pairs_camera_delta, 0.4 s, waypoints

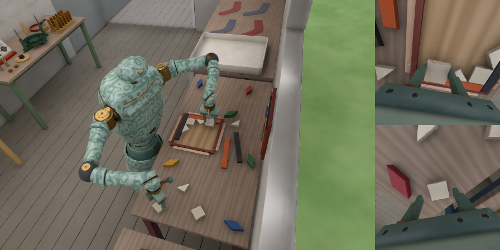R -145 380 1277, 8 67 74, 65 52 -55, 72. L 141 -22 1605, 9 67 74, -95 -17 27, 53. Base. Camera 1242, -9 -67 -74

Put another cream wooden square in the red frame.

R: position x=+5 y=+19 z=+21 | L: position x=+1 y=+14 z=+10 rotation rx=-0.2 ry=+0.6 rz=+0.1 grip=-6 | base forward=+0 left=+0 turn_left=+0.0
